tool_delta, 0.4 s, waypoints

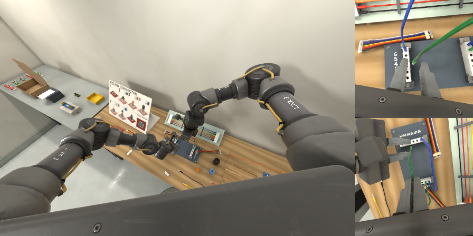R 49 631 325, -13 99 6, 43 0 90, 2. L -14 752 342, 30 79 54, 74 16 -65, 22. Base. Camera 830, 0 80 59, 100 0 0

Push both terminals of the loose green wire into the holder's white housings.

R500500500500500500498 L505500502500500500478 B500500500
